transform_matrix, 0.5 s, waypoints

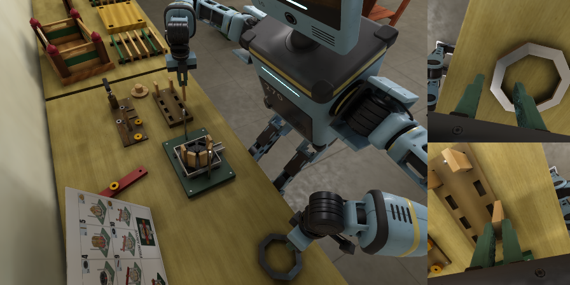R 347 -329 956, 0 0 -100, -95 32 -1, 11. L 370 366 876, 0 0 -100, 99 11 0, 40. Base. Camera 687 383 1566, -36 -50 -79, -83 55 3
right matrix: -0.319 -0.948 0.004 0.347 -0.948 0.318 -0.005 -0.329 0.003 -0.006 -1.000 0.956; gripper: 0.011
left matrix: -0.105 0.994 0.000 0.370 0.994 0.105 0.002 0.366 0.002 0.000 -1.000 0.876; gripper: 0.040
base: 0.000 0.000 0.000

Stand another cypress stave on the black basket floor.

right matrix: -0.792 -0.611 0.003 0.342 -0.611 0.792 0.002 -0.216 -0.003 0.000 -1.000 0.980; gripper: 0.000
left matrix: -0.106 0.994 0.000 0.370 0.994 0.106 0.002 0.366 0.002 0.000 -1.000 0.876
